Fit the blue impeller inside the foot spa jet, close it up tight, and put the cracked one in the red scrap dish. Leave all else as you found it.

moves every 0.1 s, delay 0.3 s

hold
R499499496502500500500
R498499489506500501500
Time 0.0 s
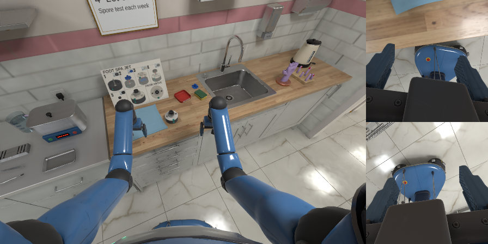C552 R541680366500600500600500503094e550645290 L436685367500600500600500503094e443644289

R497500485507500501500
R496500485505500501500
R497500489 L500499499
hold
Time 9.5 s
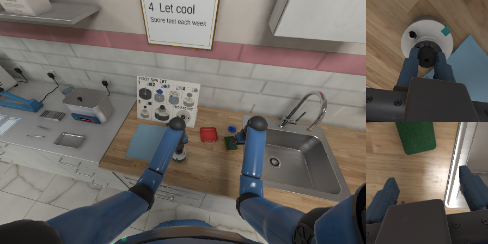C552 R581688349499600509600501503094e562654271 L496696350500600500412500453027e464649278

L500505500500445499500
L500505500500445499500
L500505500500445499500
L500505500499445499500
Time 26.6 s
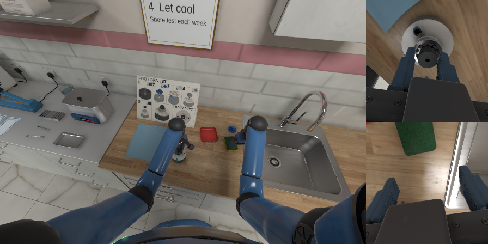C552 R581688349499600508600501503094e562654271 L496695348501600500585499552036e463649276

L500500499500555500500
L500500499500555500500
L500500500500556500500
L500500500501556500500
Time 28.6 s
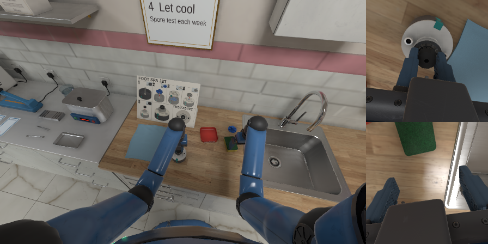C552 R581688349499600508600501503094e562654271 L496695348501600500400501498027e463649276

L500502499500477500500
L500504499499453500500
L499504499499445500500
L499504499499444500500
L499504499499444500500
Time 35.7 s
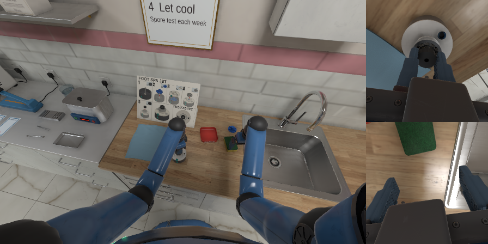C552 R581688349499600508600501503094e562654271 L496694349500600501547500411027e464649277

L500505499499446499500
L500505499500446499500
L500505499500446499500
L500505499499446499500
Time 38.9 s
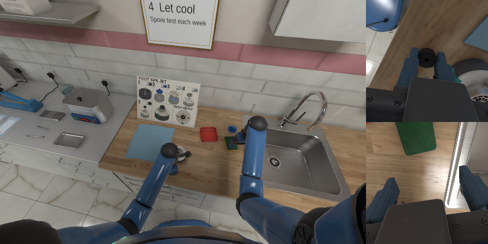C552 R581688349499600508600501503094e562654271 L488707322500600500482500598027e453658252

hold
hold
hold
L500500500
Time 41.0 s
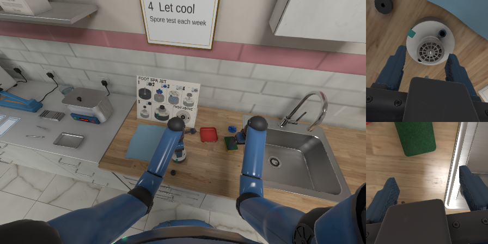C552 R581688349499600508600501503094e562654270 L496692347500600499479501598062e463649275

L500508500
L500515500
L500518499
L500515499
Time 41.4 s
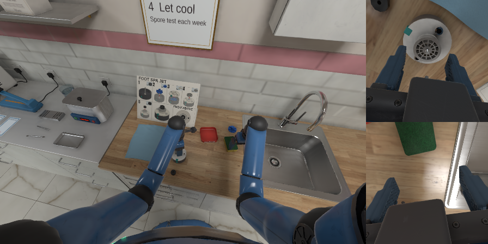C552 R581688349499600508600501503094e562654271 L496692348500600500479500598062e464649277

L500509499
hold
hold
L500499500500500500460
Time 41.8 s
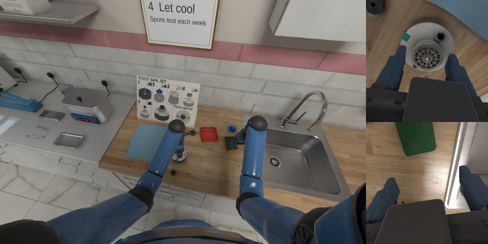C552 R581688349499600508600501503094e562654270 L496699348500600500479500598062e463650275

L500499500500500500460
L500500500500500500460
hold
L500500500500500500460
L500500500500500500490
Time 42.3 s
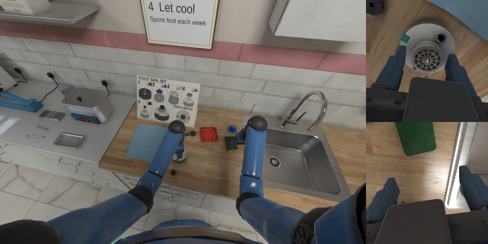C552 R581688349499600508600501503094e562654271 L496699348500600500479500598062e463650275

L500500500500500500490
L500500500500500500490
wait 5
L500490499
L500480499
L501474498
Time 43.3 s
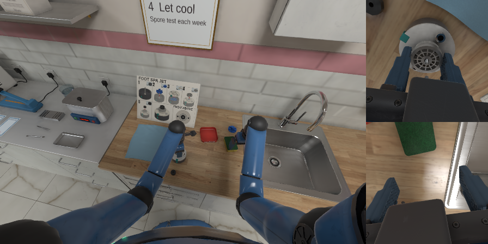C552 R581688349499600508600501503094e562654271 L496699348500600500479500598047e463650275

L503476495
L510488483
L517502471
L521511464
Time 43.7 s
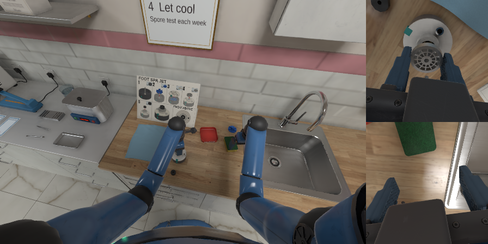C552 R581688349499600508600501503094e562654270 L496691347501600500479500598047e463649276

L522516462
L520526467
L515534476
L508535486
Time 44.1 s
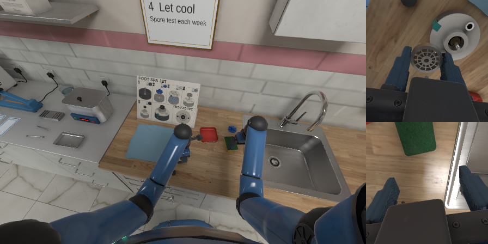C552 R581688349499600508600501503094e562654270 L504692334500600500479500598047e464652269

L503530495
L501523499
L500516500
L500509500
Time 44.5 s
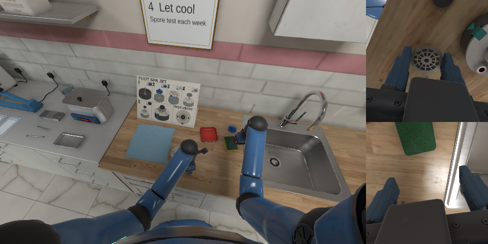C552 R581688349499600508600501503094e562654271 L509706325500600500479500598047e462655261

L500503499501500500515
hold
L500500500
hold
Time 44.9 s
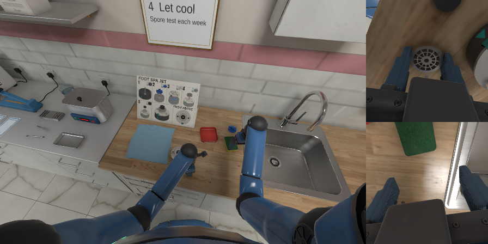C552 R581688349499600508600501503094e562654270 L509713325500600500479500598047e462655261

hold
hold
hold
hold
L500499500
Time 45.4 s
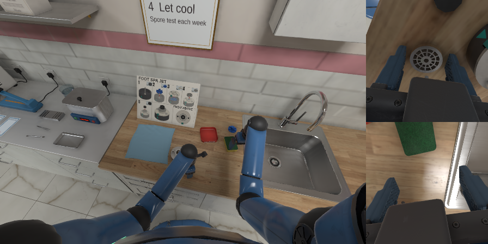C552 R581688349499600508600501503094e562654270 L509713325500600501479499598062e462655260

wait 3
L500488500500503500496
L499475500500508500500
L498466502500518500500
L496463507499527500500
L490467518499530501500
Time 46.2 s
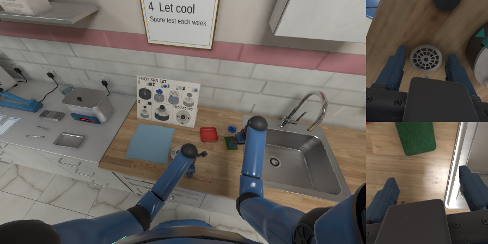C552 R581688349499600508600501503094e562654270 L509711325500600501481499598062e462655260

L482475529500531501500
L478485537500531500500
L477494539500530500500
L480498532500526501500
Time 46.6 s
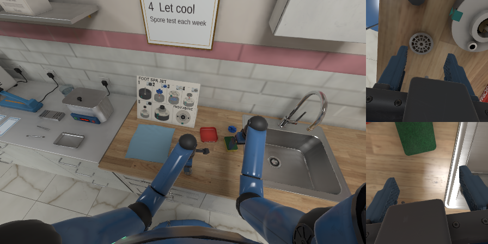C552 R581688349499600508600501503094e562654271 L507696329500600500516500599058e463654265

L486499522500520501500
L493499511500511500500
hold
hold
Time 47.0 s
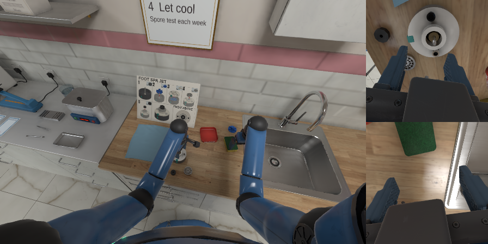C552 R581688349499600508600501503094e562654270 L498692345500600500557500582058e464650274

hold
L500507500
L500514500
L500518499
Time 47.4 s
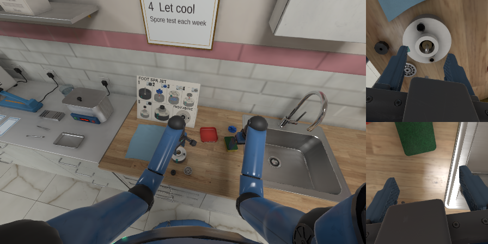C552 R581688349499600508600501503094e562654271 L496691348500600500565500576058e464649277

L500518499501500500500
L500516499
L501513500
L501508500
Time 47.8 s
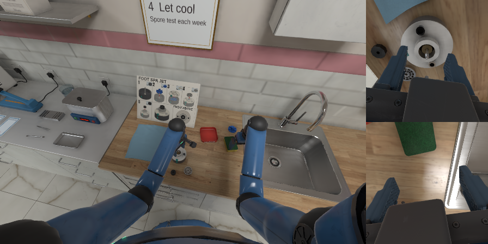C552 R581688349499600508600501503094e562654270 L496697348500600500565500576058e463650276

L500502500
hold
L500499500500500500460
L500499500500500500460
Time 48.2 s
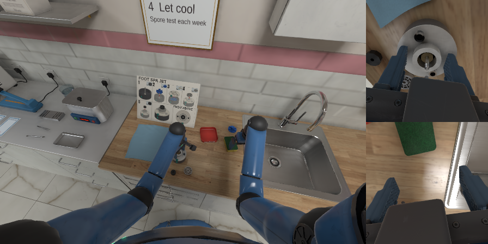C552 R581688349499600508600501503094e562654271 L496703348500600500565500576058e463650275

L500500500500500500460
hold
L500500500500500500460
L500499500500500500490
L500499500500500500490
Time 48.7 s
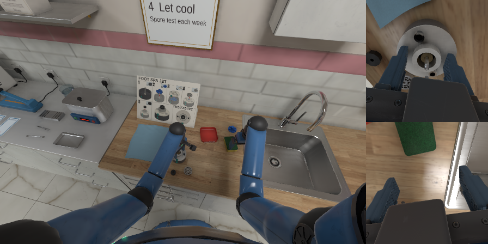C552 R581688349499600508600501503094e562654271 L496703348500600500565500576049e463650275

L500499500500500500490
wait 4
L500490499
L500479499
L500474499
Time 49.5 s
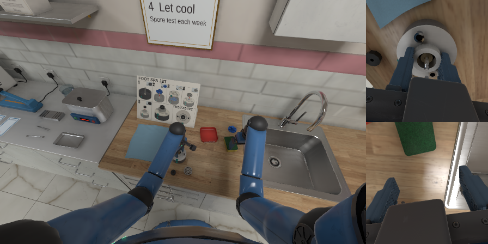C552 R581688349499600508600501503094e562654271 L496702348500600500565500576039e463650275

L500473500
L502473500
L507476500
L521489500
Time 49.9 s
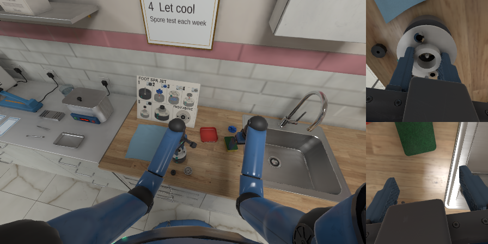C552 R581688349499600508600501503094e562654271 L496694348500600501565499576039e463650275

L535502501
L544511501
L546516501
L540525500
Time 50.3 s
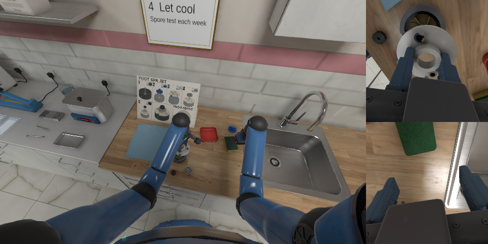C552 R581688349499600508600501503094e562654271 L503687348500600500565500576039e466648278

L530532500
L517534500
L506531500
L500525500
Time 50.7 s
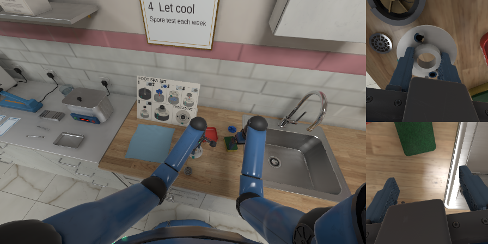C552 R581688349499600508600501503094e562654270 L520696348499600500565501576039e475643282

L499517500
L500509500
L500504500500500500519
hold
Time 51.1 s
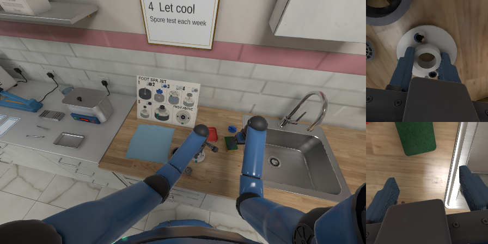C552 R581688349499600508600501503094e562654270 L524708348500600500565500576039e478642283

hold
hold
hold
hold
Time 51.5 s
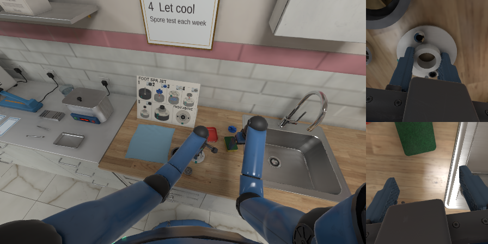C552 R581688349499600508600501503094e562654271 L524710348500600500565500576039e478641283

hold
hold
L500488500500502500476
L499476499500504500500
L494469499500508500500
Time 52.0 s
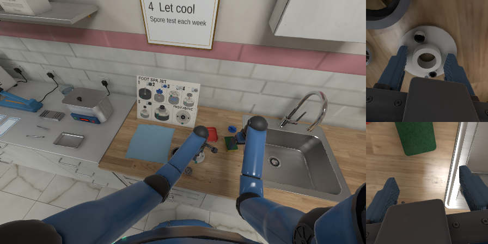C552 R581688349499600508600501503094e562654271 L524710348500600500565500576058e478641283

L487467499500512500500
L474472499500513501500
L461481499500514501500
L454490499499514500500
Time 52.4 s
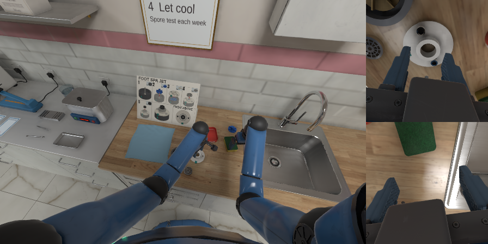C552 R581688349499600508600501503094e562654270 L522699348500600501572499570042e477643282

L454496499499513500500
L463499499500511501500
L475500499500509501500
L488500500500505501500
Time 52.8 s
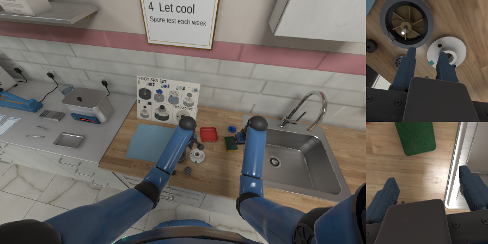C552 R581688349499600508600501503094e562654271 L505692348501600500585499553034e469647279

L497500500
hold
hold
L499507500
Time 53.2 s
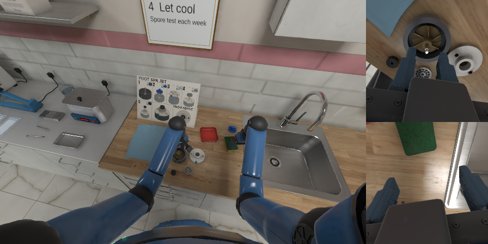C552 R581688349499600508600501503094e562654271 L496692348500600501590500544034e464649276

L499516500
L499520500
L500520500
L500519500
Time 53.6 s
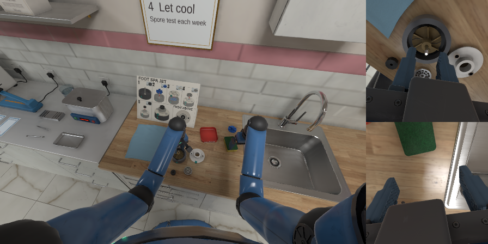C552 R581688349499600508600501503094e562654271 L496694348500600501590500544034e464649276

L500516500
L500508500
L500502500
hold
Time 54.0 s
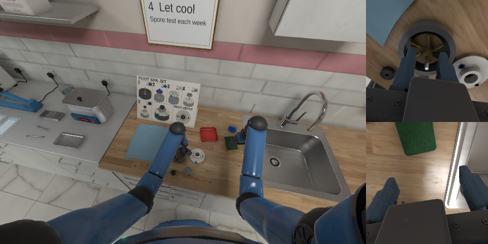C552 R581688349499600508600501503094e562654271 L496703348500600500590500544034e463650275

L500500500500500500466
hold
hold
hold
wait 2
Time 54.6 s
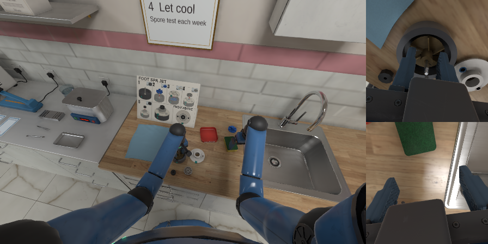C552 R581688349499600508600501503094e562654271 L496704348500600501590500544034e463650275

hold
hold
R502501512503502500460 L500489500
R504503526506503499460 L500478500
R505505538508504499460 L500472500
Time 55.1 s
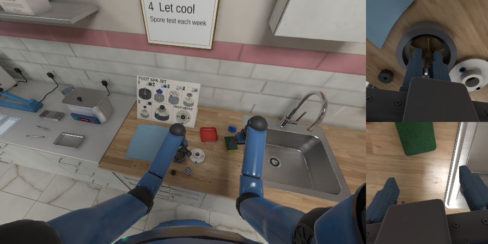C552 R581688349499600508600501503094e562654271 L496704348500600501590500544017e463650275

R507506547510505499500 L500471500
R508506551511506499460 L500471500499501500500
R508506552512506499470 L497473499499502500500
R508506553512506498500 L484481497501503499500
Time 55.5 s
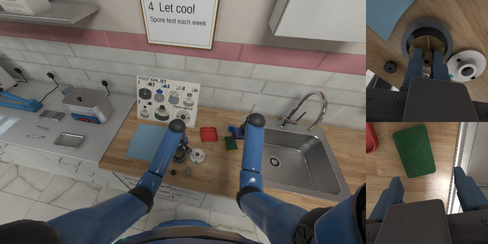C552 R583690362500598517600500498071e563652275 L496695348500600501590500544017e463650276

R508506552512506498500 L470490494503504499500
R507509546512506499500 L458498491503505499500
R505514538512506499500 L451503491503505500500
R503518525510505499500 L449505490503504501500
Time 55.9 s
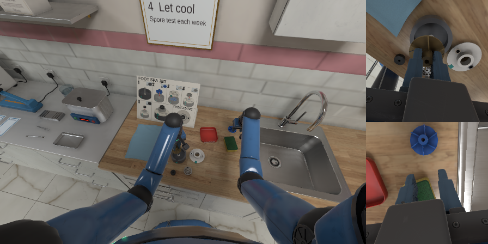C552 R586693385505594533599499489034e565647286 L491685347501600502591498541017e462649276

R502518512508504499500 L449504490502504501500
R502511503505503499500 L449504490501504501500
R501503500 L449505489500504502500
R500500500501500500500 L449505489499505502500
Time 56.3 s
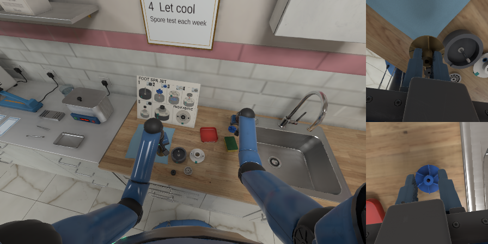C552 R589700399509588546598500481034e567642294 L470686343502600506594496534017e454654267

L449504489498505502500
L450505489499504502500
L453504491499504502500
L463503492499504501500
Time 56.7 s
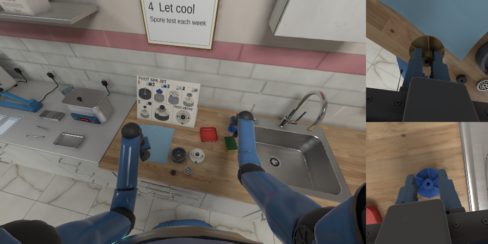C552 R589702400510587549598500479034e566642294 L447688339501600506596497527017e448656261

L475502494498503501500
L487501497
hold
hold
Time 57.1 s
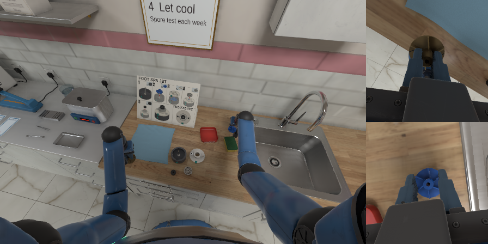C552 R589702400510587549598500479034e566643293 L430690335500600505598499521017e444657258

hold
R500506500
R499512499
R499514499
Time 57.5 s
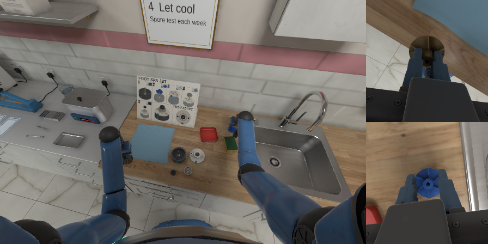C552 R589702400510587549598500479034e566643293 L427690335499600503598500521017e443656258

R499512500
R499507500
hold
hold
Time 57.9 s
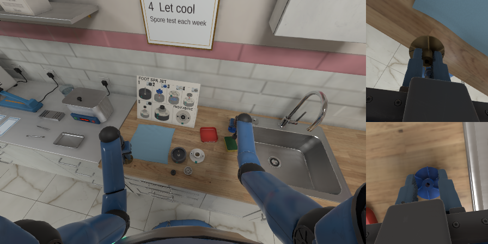C552 R589707400510587549598500479034e566642294 L427690335499600504598500521017e443656259

R500499500500500500466
hold
hold
hold
hold
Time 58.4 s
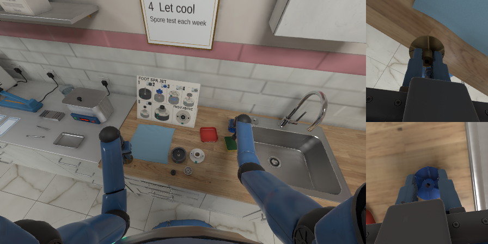C552 R588708400510587549598500479034e566642294 L427690335499600504598500521017e443656259

hold
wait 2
R500488500500499500500
R499475499500498500500
R494465496500496500500
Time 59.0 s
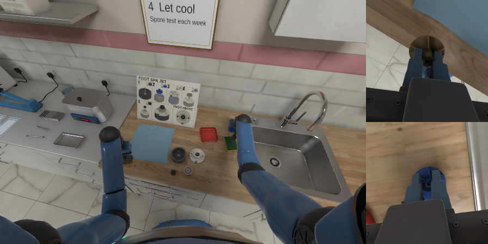C552 R588708400510587549598500479016e566642294 L427690335499600504598500521017e443656259

R487462492500495500500
R473471486500494500500
R460485479500494500500
R454494476500494500500
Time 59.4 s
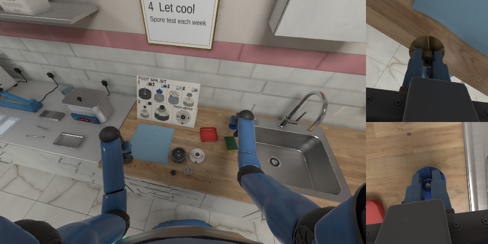C552 R587696399508587549599500483016e565644292 L427690335499600503598500521017e443656258

R453496475500494500500
R454496475499494500500
R454496475499494500500
R454496475500494500500
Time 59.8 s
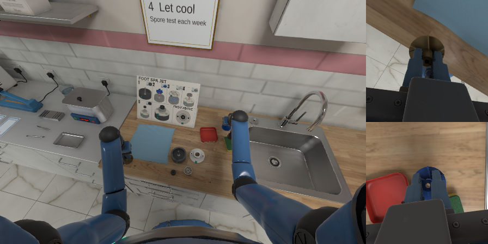C552 R570690390504586550600500492016e560649283 L427690335499600503598500521017e443656259

R454496475500494500500
R454496475500494501500
R454496475500494501500
R455496475500494500500
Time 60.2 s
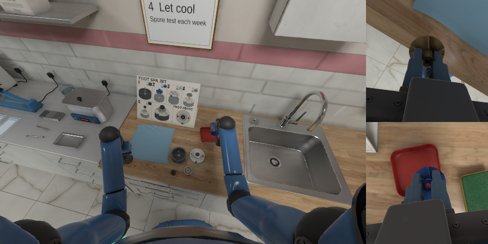C552 R549688379500587550600499501016e554654273 L427690335499600503598500521017e443656259

R455496475500494500500
R454496475500494501500
R455496475499494501500
R455496476499494500500
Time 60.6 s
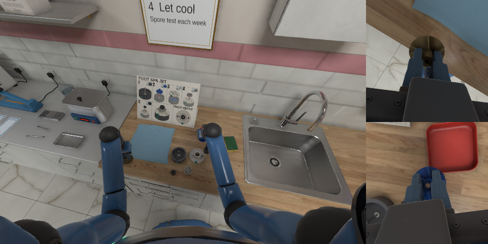C552 R529686368496586550600499510016e550656264 L427690335499600503598500521017e443656259

R456496476500494500500
R459498477500494500500
R465500481500494501500
R477507487500496501500
